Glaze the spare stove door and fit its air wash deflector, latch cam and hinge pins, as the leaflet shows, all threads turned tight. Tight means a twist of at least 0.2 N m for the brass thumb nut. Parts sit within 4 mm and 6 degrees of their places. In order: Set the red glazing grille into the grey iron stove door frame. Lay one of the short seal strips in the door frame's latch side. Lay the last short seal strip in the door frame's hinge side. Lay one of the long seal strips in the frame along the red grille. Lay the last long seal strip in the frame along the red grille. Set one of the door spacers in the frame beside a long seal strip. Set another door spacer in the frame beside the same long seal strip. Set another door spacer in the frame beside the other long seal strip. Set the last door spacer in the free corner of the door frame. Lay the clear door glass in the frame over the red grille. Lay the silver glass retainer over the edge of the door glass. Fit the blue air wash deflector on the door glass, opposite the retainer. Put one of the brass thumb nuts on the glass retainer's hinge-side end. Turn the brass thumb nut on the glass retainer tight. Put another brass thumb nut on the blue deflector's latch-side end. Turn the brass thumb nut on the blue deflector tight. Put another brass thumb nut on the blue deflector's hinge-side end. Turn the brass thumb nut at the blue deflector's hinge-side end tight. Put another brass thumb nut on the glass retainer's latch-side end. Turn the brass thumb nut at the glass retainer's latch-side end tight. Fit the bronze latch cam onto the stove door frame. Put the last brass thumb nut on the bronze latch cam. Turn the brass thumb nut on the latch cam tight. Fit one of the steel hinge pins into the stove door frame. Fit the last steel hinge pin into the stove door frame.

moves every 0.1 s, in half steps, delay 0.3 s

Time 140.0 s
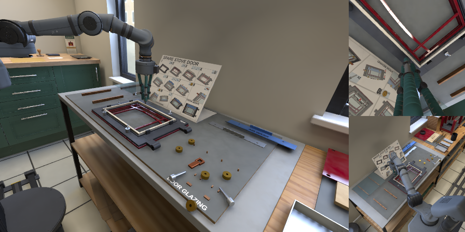C525 R466580475500600500430500429016e411494456

R498506498
R500504498
R500504498
R502504498
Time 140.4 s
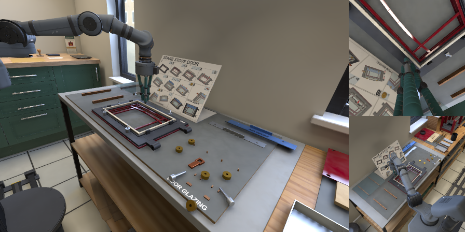C525 R466581475500600500430500429016e411495457

R502504500
R502504502
R500504502
R500504502
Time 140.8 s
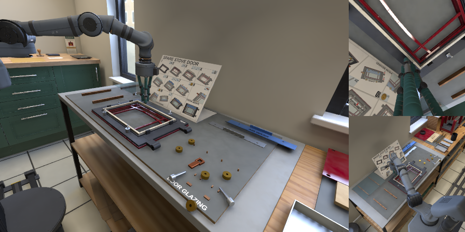C525 R466582475500600500430500429016e411495456

R498504502
R498504502
hold
hold
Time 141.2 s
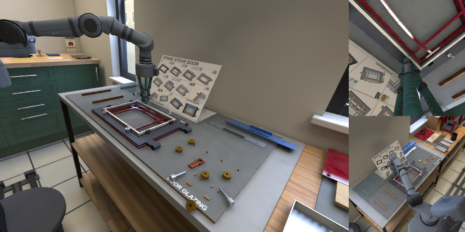C525 R466583475500600500430500429016e412496457

hold
hold
R500500500
hold
hold
R500500500500500500510
R500500500500500500509
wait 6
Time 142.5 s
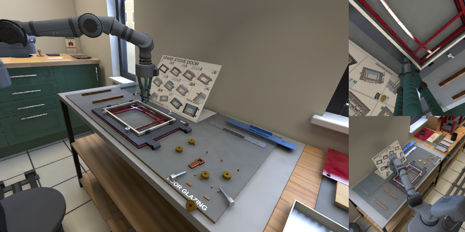C525 R466583475500600500430500429016e411496457

hold
hold
R500484500500506500500
R496466504500514500500
R482454520500524500500
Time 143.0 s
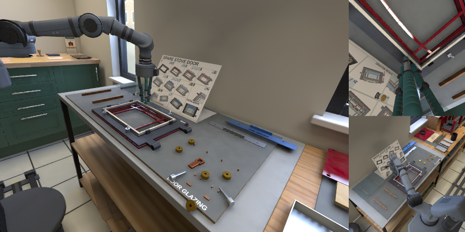C525 R466583475500600500430500429025e411496457

R462456540500532500505
R444468562500534500500
R433482573498536500500
R428490578498536500500
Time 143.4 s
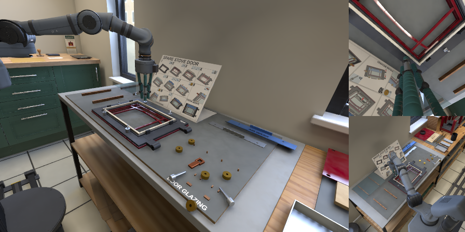C525 R463576477500600500421500439025e407490460

R429490576500536500500
R431494575510536495500
R435496575521534490500
R435500575534536482500
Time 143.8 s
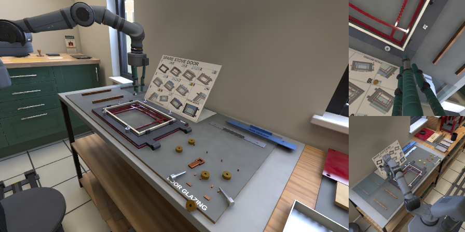C525 R449572493501600500408501462030e395484470

R439500575542536478500e391458495
R441500572546536475500
R445500570545536473500
R452500559540534476500
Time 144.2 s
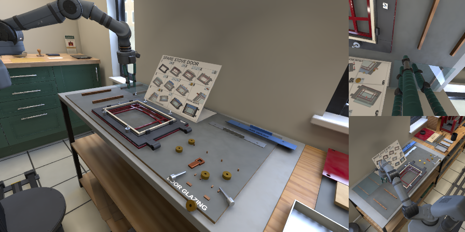C525 R435572509512598518402514489030e374476473

R461498546532528481500
R473500533523518486500
R484502520513512491500
R491502513508508495500
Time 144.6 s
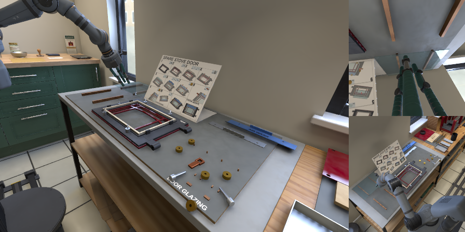C525 R423572523536584541407529522030e352477470

R495502509506504497500
hold
hold
R498500502
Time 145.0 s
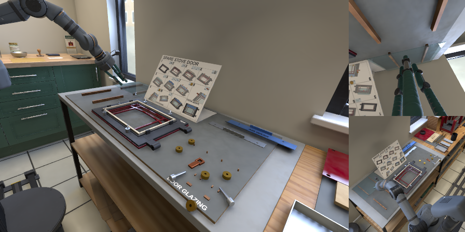C525 R420572527544577546411532533030e346482469

R498500502
hold
R500500500
hold
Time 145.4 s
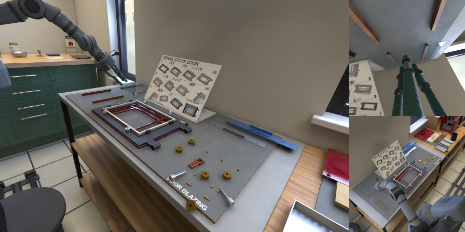C525 R420572527545577546411532533030e345482468

hold
R505518506
R511536509
R515550511
R515552511
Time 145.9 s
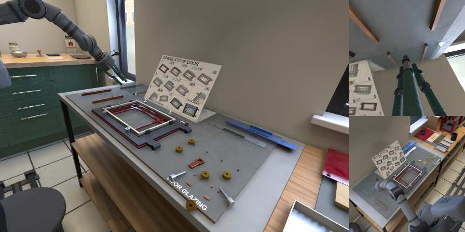C525 R420572528545576546411532533030e346483469

R511544511
R511534511
R511518513
R513506513
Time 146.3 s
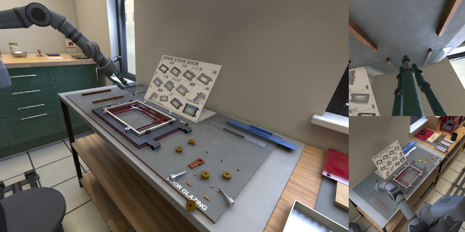C525 R423583530544577546411532533030e349493471

R509502509
R504500504
hold
R502500502500500498470
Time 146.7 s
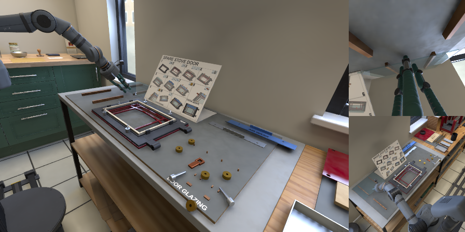C525 R425586532544577546411532533030e352495474

hold
hold
R502498502502500500500
hold
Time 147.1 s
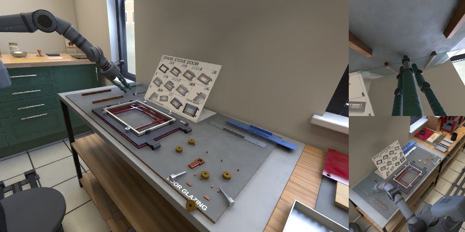C525 R425586532545577546411532533029e351495474

hold
hold
hold
hold
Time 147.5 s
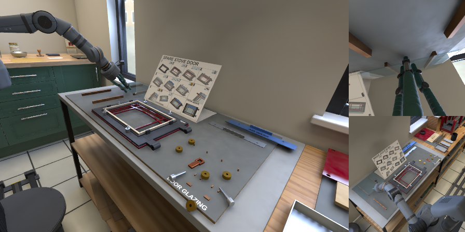C525 R425586533545576547411532533024e351496473

hold
hold
R498492498493500507500
R496476498489500509500
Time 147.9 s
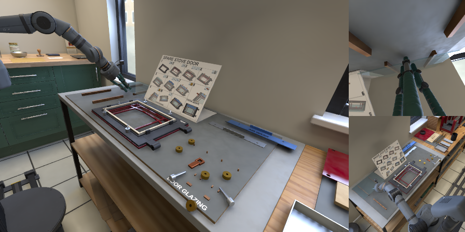C525 R425586533546575547412533533022e350497473

R498458496489500509500
R498442496489500509500
R496430496489498511500
R496426498487498513500e534396515
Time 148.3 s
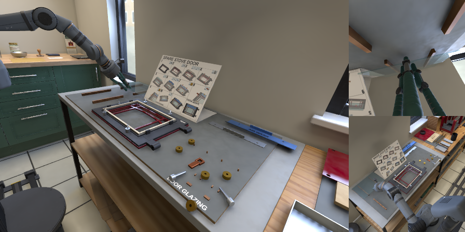C525 R425582533544578544411531533021e353487476

R498424496487498513500
R497422494487500513500
R497422494487500513500
R500420498487500513500
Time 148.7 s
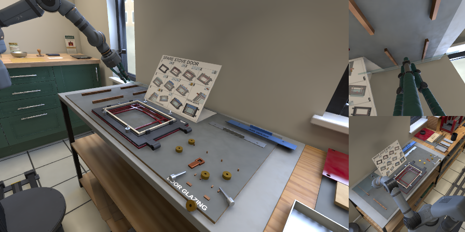C525 R425567533538584539409528530017e358466478

R502422502487500513500
R500426502485500514500
R500438500487500513500
R498454500491498511500
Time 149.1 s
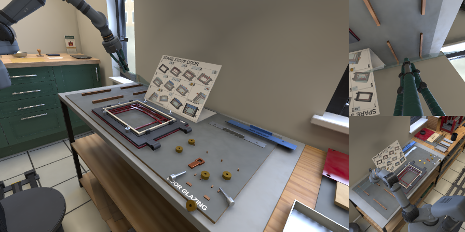C525 R424550532531590531407522529013e360458477

R498476500495498507500
hold
hold
hold
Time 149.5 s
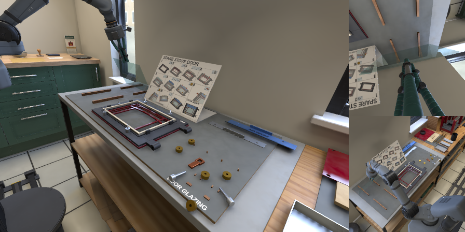C525 R424538532523594523405517526010e363458478

R498498502502500500510
R500498504504500498506
R503506506
R505520506
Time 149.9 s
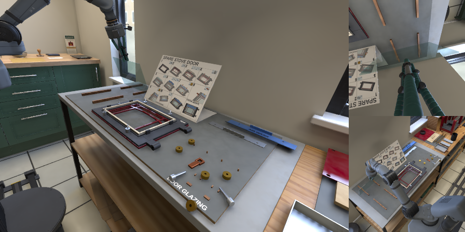C525 R425538532523595523405517526010e363458478

R507528507
R507526507
R504516504
hold
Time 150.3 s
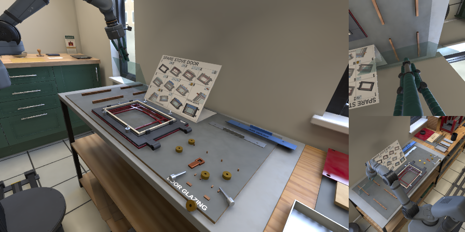C525 R425540533524594525405517527016e363459479

hold
R502500500500500500484
hold
hold
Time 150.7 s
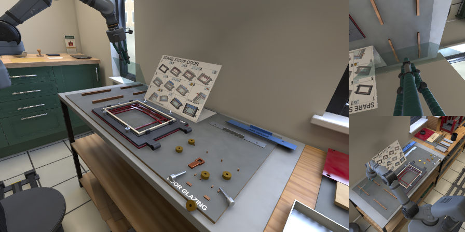C525 R426543534524594525405517527016e364460479

hold
hold
hold
hold
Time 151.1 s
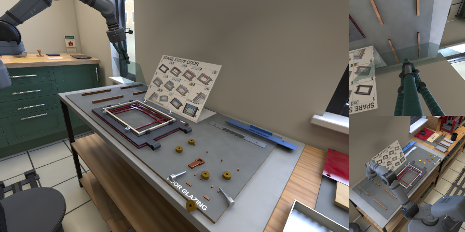C525 R426543534524594525405517527010e364460479

hold
hold
hold
R495486494500500500500
